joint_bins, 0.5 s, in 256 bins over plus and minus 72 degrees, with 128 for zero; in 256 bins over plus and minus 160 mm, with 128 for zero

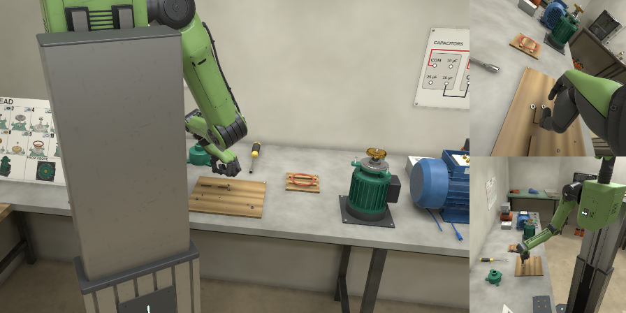R joints -9 24 87 -106 138, 251 -406 47, 0 0 -100, -76 -64 0, 10, tips 17 29 106, 17 65 108, 6 43 74, -10 40 66. Torso joints 923. Base. Camera -861 150 767, 78 -42 -46, -46 -89 2

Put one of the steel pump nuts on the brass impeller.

134 127 114 135 129 27 128 128 128 128 128 128 128 128 128 128 128 128 128 128 128 128
